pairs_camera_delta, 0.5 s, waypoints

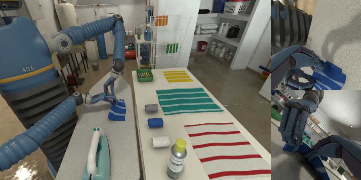R -155 98 917, 68 53 51, 71 -63 -31, 2, tips 18 35 144, 24 53 142, 6 51 142, -10 80 137. L -167 51 988, 24 97 8, 97 -24 -9, 2, tips 20 -33 144, 23 -51 142, 6 -49 141, -10 -47 135. Camera 1514, -3 -83 -55

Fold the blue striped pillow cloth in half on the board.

R: position x=+0 y=+0 z=+0 grip=-2 thumb thumb_x=+0 thumb_y=+1 thumb_z=+0 index index_x=-2 index_y=-6 index_z=-2 middle middle_x=+0 middle_y=-5 middle_z=-2 ring ring_x=+0 ring_y=+0 ring_z=+0 | L: position x=-3 y=-1 z=+1 grip=+22 thumb thumb_x=-7 thumb_y=+12 thumb_z=+1 index index_x=+0 index_y=-11 index_z=+0 middle middle_x=+0 middle_y=-14 middle_z=+1 ring ring_x=+0 ring_y=-14 ring_z=+3
